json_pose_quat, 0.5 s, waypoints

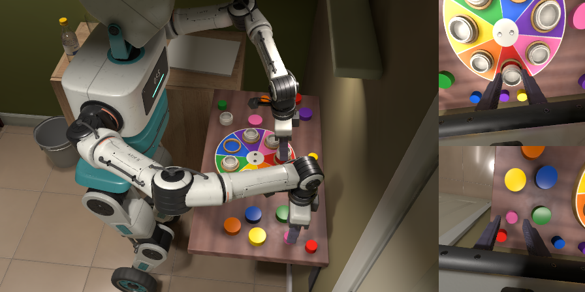R 589 -259 61, -1 0 -100, -12 99 0, 50. L 533 8 65, 13 1 -99, -12 99 0, 44. Base. Camera 527 -854 1094, -14 62 -77, 97 22 0
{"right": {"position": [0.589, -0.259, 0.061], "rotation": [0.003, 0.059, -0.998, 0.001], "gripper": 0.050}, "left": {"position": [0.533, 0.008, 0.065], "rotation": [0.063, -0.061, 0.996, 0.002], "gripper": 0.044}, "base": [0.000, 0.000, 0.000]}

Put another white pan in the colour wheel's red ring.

{"right": {"position": [0.589, -0.258, 0.034], "rotation": [0.002, 0.060, -0.998, 0.001]}, "left": {"position": [0.532, 0.007, 0.047], "gripper": 0.036}}
